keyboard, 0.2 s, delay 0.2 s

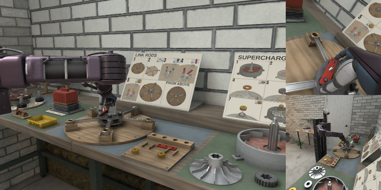R -182 306 1066, -17 98 5, 28 0 96, 48, tips 13 -2 105, 13 81 106, 5 37 55, -8 35 48, -18 35 44. Base. Camera 384, 0 22 98, 100 1 0

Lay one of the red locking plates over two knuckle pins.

> z7 thumb 0 -6 -1 index 0 5 -2
